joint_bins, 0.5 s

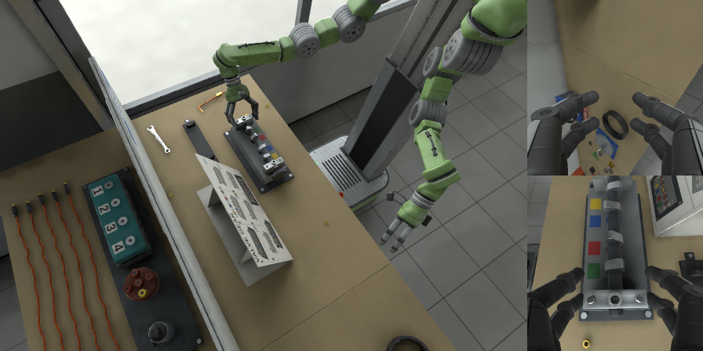R joints 14 25 39 31 78 -126 36, 613 -186 124, 1 56 -83, 100 0 0, 72, tips 18 -44 147, 18 44 147, -18 45 146, -18 -46 147. L joints 44 -37 77 73 38 -88 -5, 468 501 199, 59 30 -75, -75 -11 -65, 40, tips 18 28 147, 18 -28 147, -18 -27 147, -18 28 146. Torso joints 751. Base. Camera 961 501 1119, -25 -38 -89, -86 50 3

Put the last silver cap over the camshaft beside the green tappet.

128 128 128 128 128 128 128 182 128 122 128 128 134 128 128 141 130 128 116 130 128 128 128 128 128 128 128 80 128 128 128 128 128 128 128 128 128 128 128 128 128 128 128 128
